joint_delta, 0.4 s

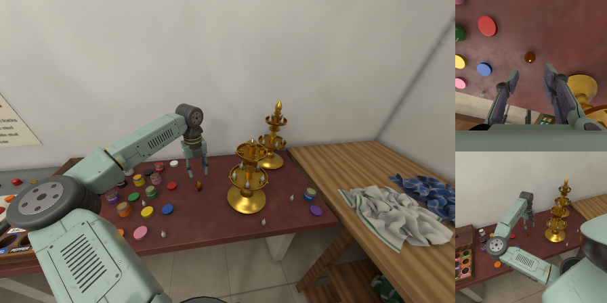R joints -40 101 79 98 78 99 -66, 728 -86 129, 0 0 -100, 12 -99 0, 47. Torso joints 600. Base. Camera 238 -32 567, 76 -29 -58, -36 -93 0

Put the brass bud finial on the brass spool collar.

R502473536492533470501500 B500500500
